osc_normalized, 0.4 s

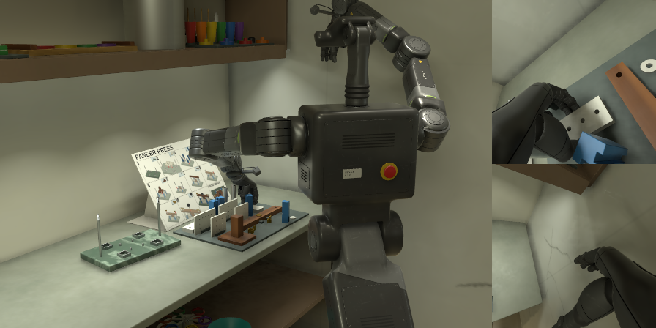R 567 -115 1407, 0 0 -100, 100 0 0, 96, tips 15 -12 123, 21 106 124, 4 106 125, -13 107 122, -28 104 102. L 615 181 845, 0 0 -100, -75 66 0, 41, tips 15 -19 124, 24 -75 125, 6 -75 125, -10 -40 62, -21 -40 56. Base. Camera -1399 559 1515, 96 -18 -24, -18 -98 -1

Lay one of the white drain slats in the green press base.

[0.000, 0.000, 0.000, 0.000, 0.000, 0.000, -1.00, 0.000, 0.000, 0.000, 0.000, 0.000, 0.000, 0.000, 0.000, 0.000, 0.000, 0.000, 0.000, 0.000, 0.000, 0.000, -0.031, 0.046, 0.457, 0.001, 0.001, -0.013, 0.46, 0.000, 0.000, 0.000, 0.000, 0.000, 0.000, 0.000, 0.000, 0.000, 0.001, -0.005, -0.019, -0.005, -0.001, -0.017, 0.000, 0.000, 0.000]
